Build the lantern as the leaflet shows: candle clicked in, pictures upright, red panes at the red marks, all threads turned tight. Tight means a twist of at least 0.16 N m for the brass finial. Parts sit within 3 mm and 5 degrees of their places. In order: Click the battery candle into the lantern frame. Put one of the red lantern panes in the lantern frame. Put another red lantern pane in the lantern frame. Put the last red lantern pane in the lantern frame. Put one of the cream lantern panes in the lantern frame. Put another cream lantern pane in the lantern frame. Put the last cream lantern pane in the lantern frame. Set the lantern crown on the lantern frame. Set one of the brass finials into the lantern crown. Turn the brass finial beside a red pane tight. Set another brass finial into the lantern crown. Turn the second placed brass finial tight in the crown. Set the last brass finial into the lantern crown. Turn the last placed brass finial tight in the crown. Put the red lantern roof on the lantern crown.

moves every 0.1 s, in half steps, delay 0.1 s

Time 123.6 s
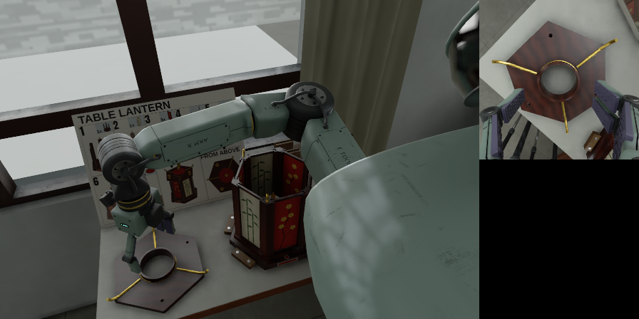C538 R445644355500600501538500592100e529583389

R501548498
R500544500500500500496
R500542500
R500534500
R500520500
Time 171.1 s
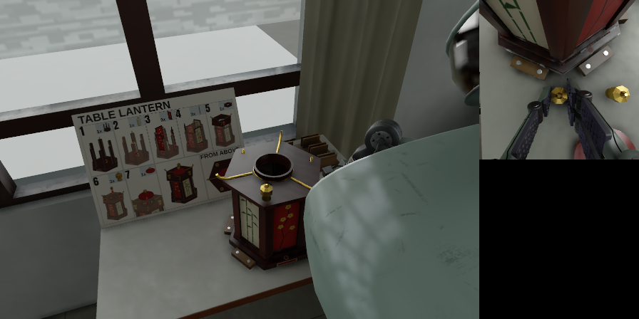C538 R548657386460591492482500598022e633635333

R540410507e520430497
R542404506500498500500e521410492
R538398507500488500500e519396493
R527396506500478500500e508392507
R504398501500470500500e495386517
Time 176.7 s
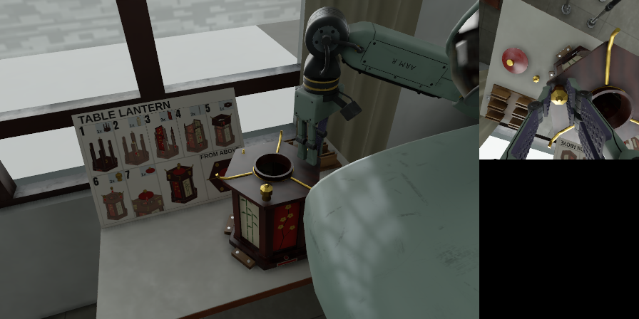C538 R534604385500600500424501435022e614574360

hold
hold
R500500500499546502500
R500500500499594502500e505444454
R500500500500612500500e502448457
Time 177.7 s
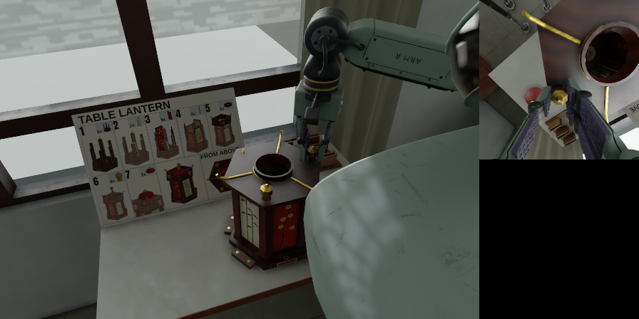C538 R534604385500600500410500544022e615565352

R500500500500614500500e501502502
R500500500500614500500e501504502
R499500502500612500500e501498498
R499500502500612500500e500494494
R499500502500612500500e499496496
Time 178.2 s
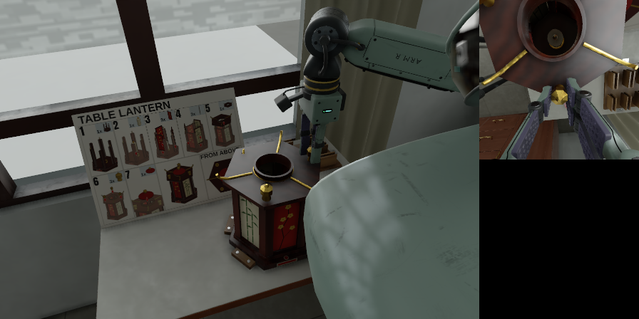C538 R534604385500600500493500600022e615565353

R499500502500612500500e501504502
R499500502500612500500e501502502
R499500502500614500500e501502502
R499500502500614500500e501498498
R499500502500614500500e500500500
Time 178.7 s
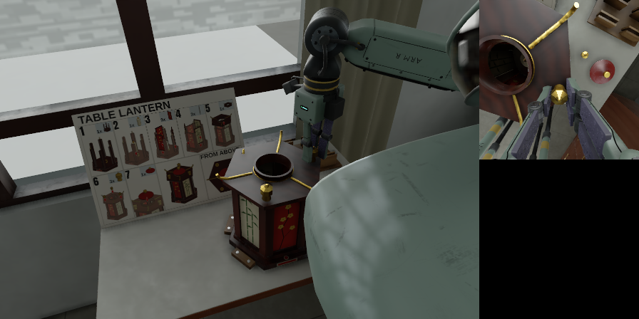C538 R534604385500600500582500557022e615565352

R502500501500612500500e500500500
R502500501500614500500e500502500
R502498501500616500500e499504504
R502498501500612500500e499502502
R502498501500614500500e499504504
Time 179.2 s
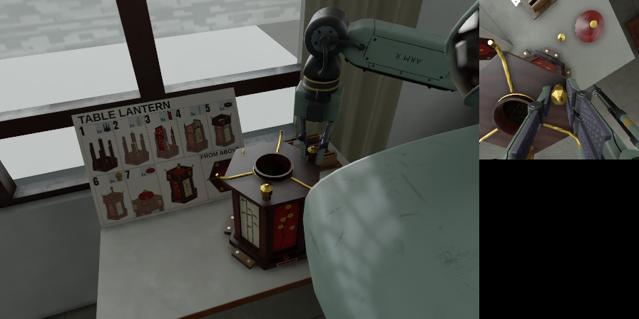C538 R533604385500600500590500457022e615565352

R502498501500606500500e499494496
R502498501500568500500
hold
R502498501501504498500
hold
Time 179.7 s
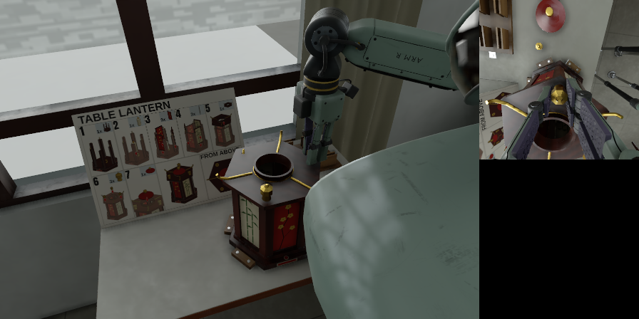C538 R533604385500600500540500408022e615564351

hold
R502498501500454500510
R502498501500408500509e499556546
R500498500500388500500
R498502499500388500500e495536530
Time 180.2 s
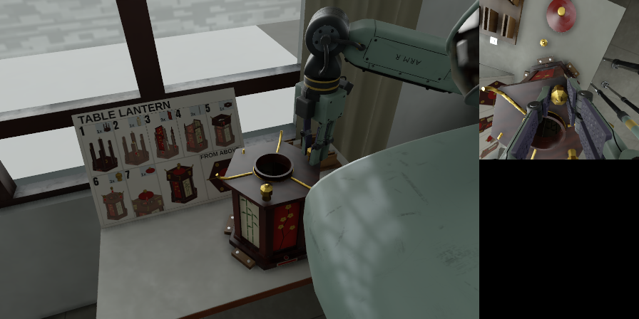C538 R534604385500600500566500425026e615569356

R500502500501390498500e498506506
R501500498501388498500e498496499
R500500500500388500500e499494496
R500500500500388500500e501498498
R500500500500390500500e499504504
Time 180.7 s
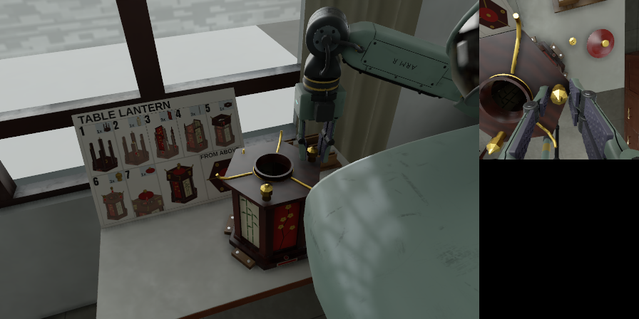C538 R534604385500600500598500518031e614574359

R500500500500390500500e499502502
R500500500500388500500e500500500
R500500500500390500500e501496496
R500500500500390500500e500500500
R500500500500390500500e499504502
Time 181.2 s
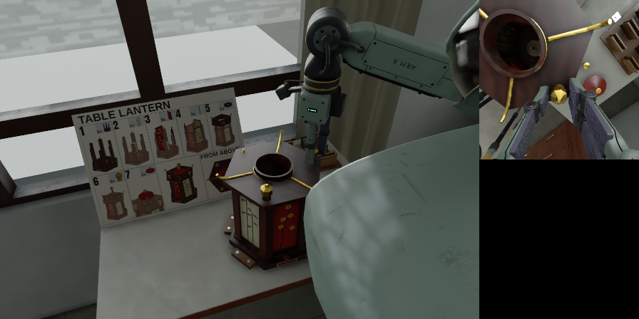C538 R534604385500600500536500593031e615574359

R500500500500388500500e499502502
R500500500500388500500e500500500
R500500500500388500500e501494496
R500500500500388500500e501498498
R500500500500390500500e499502502
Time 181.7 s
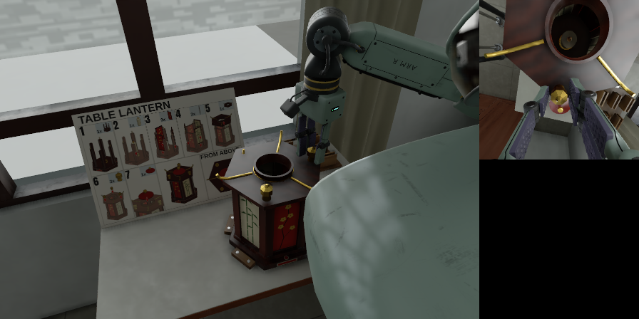C538 R534604385500600500439500579031e615574359

R500500500500390500500e499502502
R500500500500388500500e500500500
R500500500500388500500e499494496
R500500500500392500500e498498499
R500500500500388500500e499504504
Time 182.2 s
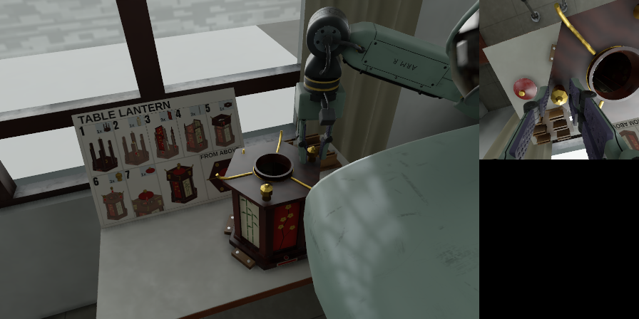C538 R534604385500600500400500491031e615574359

R500500500500388500500e497520516
R500500500500404500469e497512510
R500500500500482500500
R500500500501564498500e506448460
R500500500501604498500
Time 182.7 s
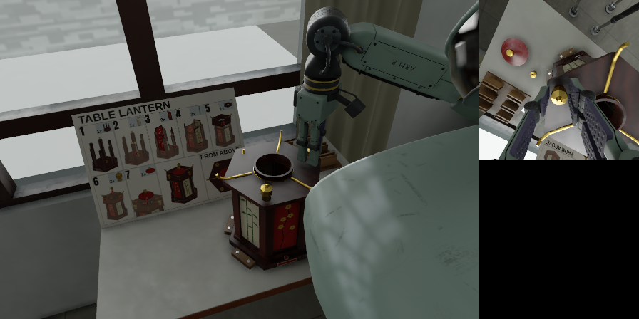C538 R534604385500600500434500424027e614575360

R500500500500614500500e502448457
R500500500502614501500e503482482
R500500500502612501500e502494494
R500500500500612500500e502502501
R500500500500610500500e500500500
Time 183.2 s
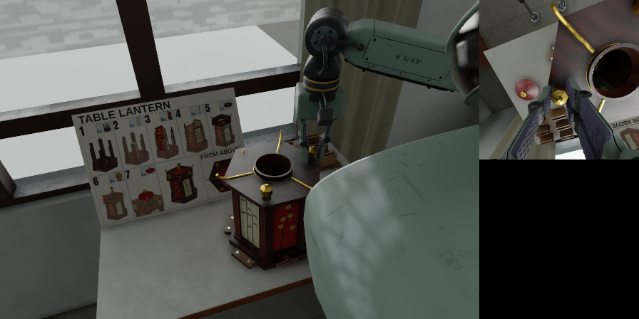C538 R534604385500600500401500515022e615565352

R500498500500612500500e499502502
R500498500500610500500e501506504
R500498500500610500500e501504502
R500498500500614500500e502494494
R500498500502614501500e501496496
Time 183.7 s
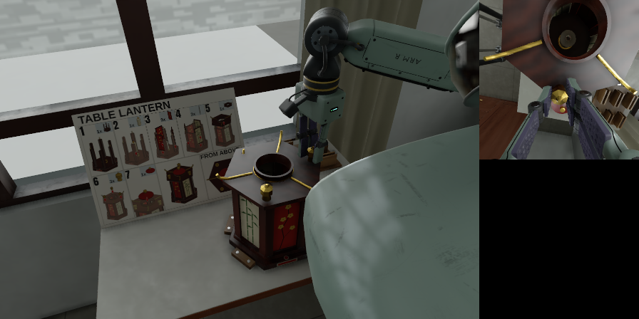C538 R534604385500600500460500592021e615566353

R499498502502612501500e501498498
R499498502500610500500e502502501
R499498502502612501500e501506504
R500498500502612501500e501504502
R500498500500612500500e500492494
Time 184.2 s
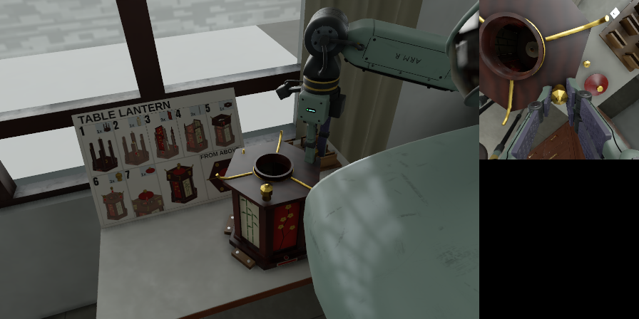C538 R534604385500600500559500581021e615566353

R500498500500610500500e499494496
R500498500500614500500e501500498
R502498501500610500500e499502502
R502498501500610500500e501504502
R500498500500612500500e499502502
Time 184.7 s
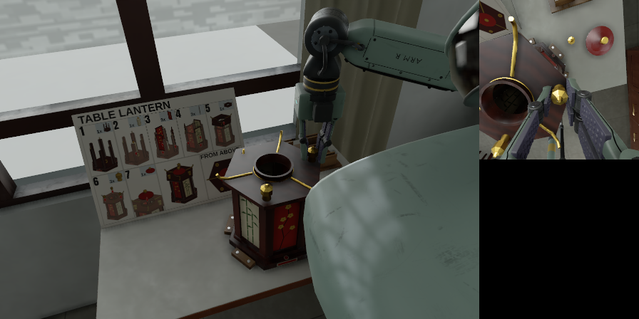C538 R534604385500600500600500492021e615565352

R500498500500610500500e499494496
R500498500500614500500e501498498
R502498501500614500500e500498500
R502498501500612500500e499502502
R500498500500604500500e499496498
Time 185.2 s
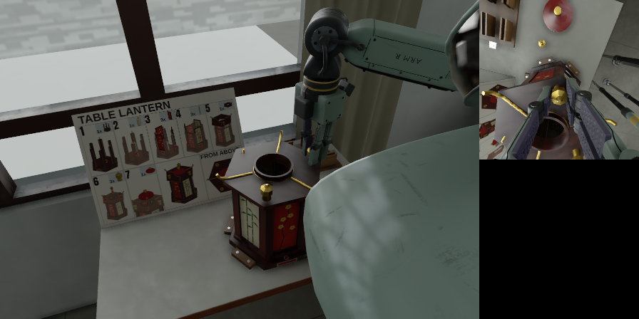C538 R534604385500600500544500410021e615565352

R500498500500566500500
Re499496498
R500498500500504500500
hold
R500498500500492500510
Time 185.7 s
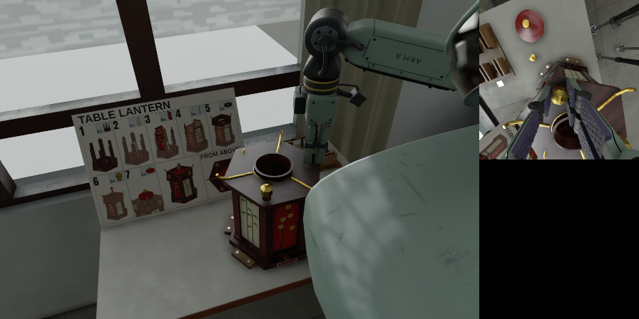C538 R534604385500600500496500400021e615565352

R500498500500454500509
R500498500500414500500e500552544
R500502500500394500500
R500502500500388500500e496536528
R501500498501388498500e498506506
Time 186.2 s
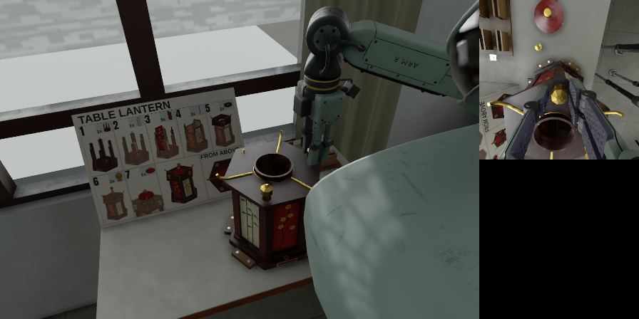C538 R534604385500600500546500411031e615573359

R500498500501388498500e500490494
R500500500500390500500e499494496
R500502500500388500500e499504502
R500500500500390500500e500500500
R500500500500388500500e501498498
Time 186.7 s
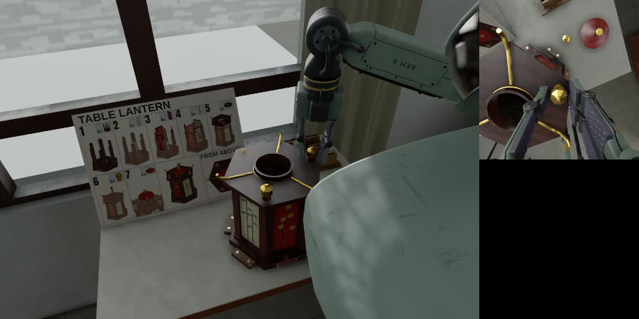C538 R534604385500600500600500494031e614574359

R500500500500388500500e501496498
R500500500500390500500e500500500
R500500500500388500500e499504504
R500500500500390500500e500500500
R500500500500388500500e500498500
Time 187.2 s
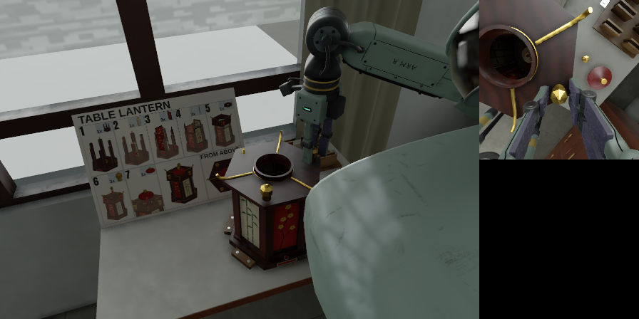C538 R534604385500600500557500582031e614574359

R500500500500386500500e501498498
R500500500500390500500e500500500
R500500500500386500500e499494496
R500500500500386500500e498498499
R500500500500390500500e499504504
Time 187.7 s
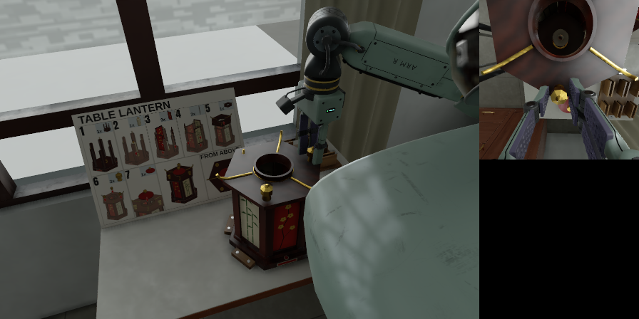C538 R534604385500600500458500591031e615574359

R500500500500388500500e499502502
R500500500500388500500e500500500
R500500500500386500500e501496496
R500500500500388500500e500500500
R500500500500388500500e499504504
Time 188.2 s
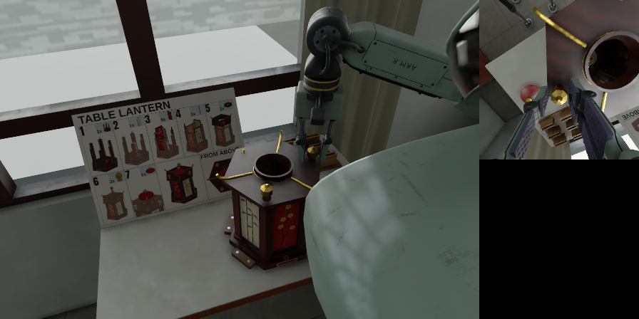C538 R534604385500600500401500512031e615574359

R500500500500390500500e499502502
R500500500500390500500e496516513
R500500500500404500469e498510508
R499500502500480500500e503476482
R500498500501562498500
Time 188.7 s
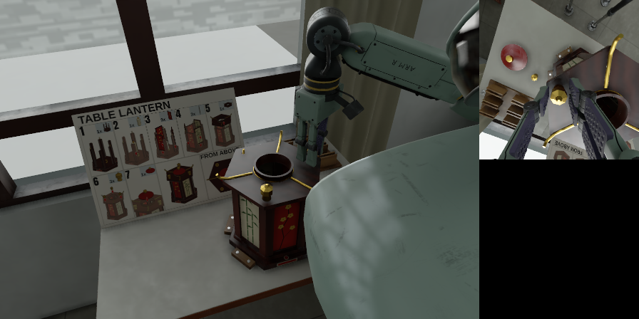C538 R534604385500600500435500424031e614576361

R501498498501604498500e503434447
R501500498500610500500e502460463
R501500498500614500500e503490488
R500500500500614500500e502502501
R500500500502612501500e502494494
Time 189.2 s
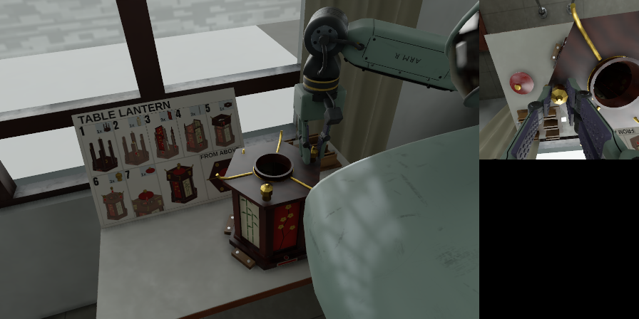C538 R534604385501600500400501494022e615566353

R500500500502614501500e501498496
R500500500500612500500e501498498
R498500499499612502500e501504502
R498500499500614500500e501506504
R498500499500610500500e501504502
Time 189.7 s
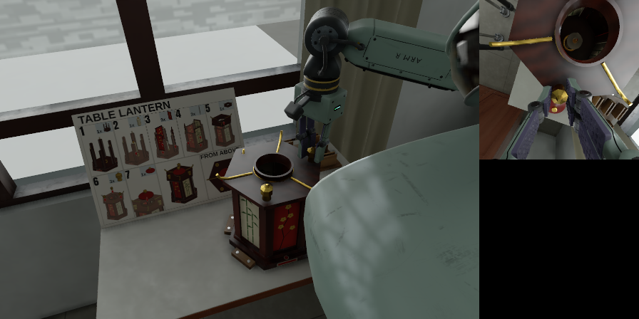C538 R534604385500600500444500583022e615565352

R500500500502612501500e502496494
R500500500502614501500e501498498
R499500502500612500500e500500500
R499500502500610500500e500500500
R499498502502612501500e501506504
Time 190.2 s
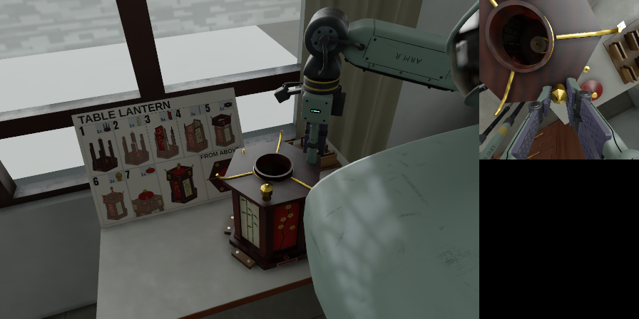C538 R534604385500600500542500591022e615565352

R499498502502612501500e501504502
R499498502500612500500e501504504
R499498502500614500500e501498498
R499498502500614500500e499494496
R500498500502612501500e499496496
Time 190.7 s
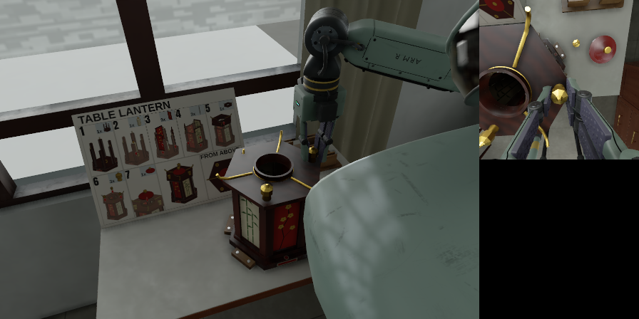C538 R534604385500600500599500511022e615566353

R500498500502612501500e499502502
R502498501500612500500e499502502
R502498501500612500500e501504504
R502498501500614500500e501498498
R502498501500610500500e500492494
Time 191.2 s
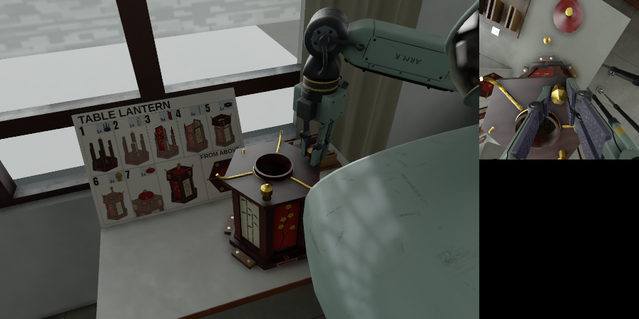C538 R533604385500600500560500420022e615566353

R502498501500604500500e501500498
R502498501500566500500e501506504
R502498501500526500500
hold
hold
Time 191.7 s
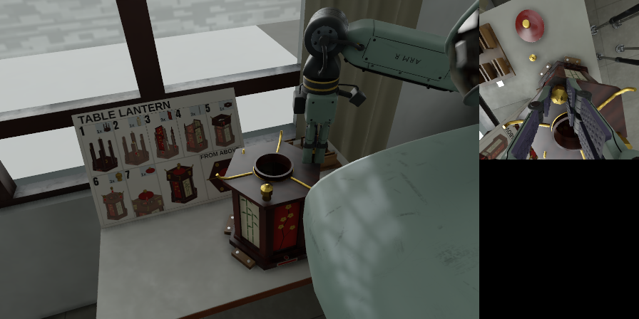C538 R534604385500600500495500400022e615566353

R501498498500454500510
R501498498500408500509
R500498500500388500500e499540531
R500500500500386500500e497520516
R500500500500386500500e497512510
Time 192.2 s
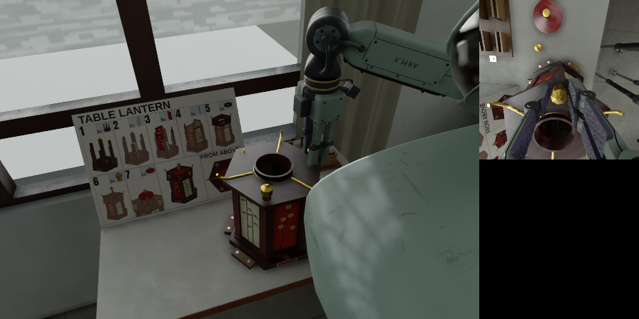C538 R534604385500600500545500411031e615572358

R500500500500388500500e498508508
R500502500500388500500e499502502
R500500500500390500500e501494496
R500500500500390500500e501494496
R500500500500390500500e499502502
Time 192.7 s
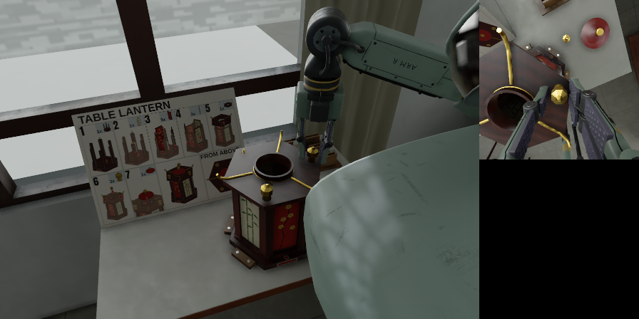C538 R534604385500600500600500494031e615574359

R500500500500388500500e498508506
R500500500500388500500e499504502
R500500500502388501500e502494494
R500500500500388500500e501494496
R500500500500388500500e499504504
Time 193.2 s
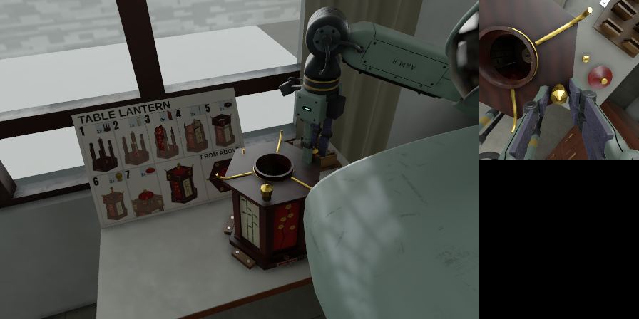C538 R534604385500600500558500582031e615574359

R500500500500388500500e500502500
R500500500500388500500e501498498
R500500500500388500500e501496498
R500500500500388500500e500500500
R500500500500386500500e499506504
